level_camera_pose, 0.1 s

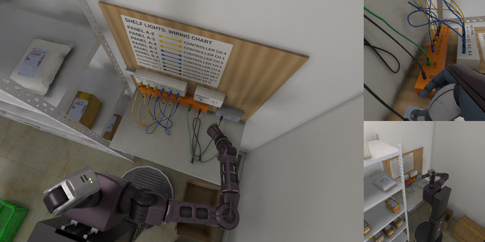R 189 988 299, 36 72 59, -84 -2 54, 12, tips 12 22 105, 13 57 105, 6 36 62, -9 34 55, -18 33 50. Base. Camera 1977, 1 94 33, 100 -1 0
R547747325536572559416498554012t500500500i500500500m500500500r500500500l500500500 B500500500

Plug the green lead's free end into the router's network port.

R561753317541572556420500559012m499500500r500500499
